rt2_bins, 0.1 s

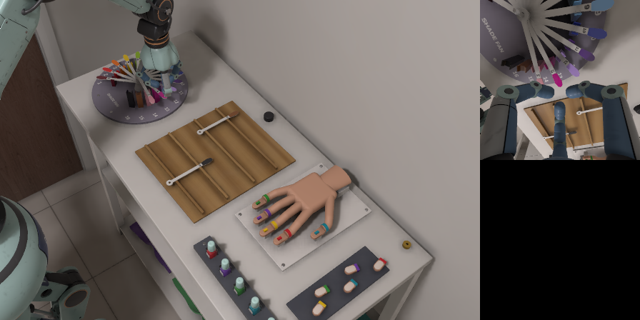R 502 186 886, 0 0 -100, 71 -71 0, 21, tips 0 -18 133, 16 9 133, -17 9 133. Base. Camera 78 -766 1829, 37 52 -77, 82 -57 0

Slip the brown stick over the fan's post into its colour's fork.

0 131 115 127 127 128 161 216 128 128 128 128 128 128 128 128 128 128 128 128
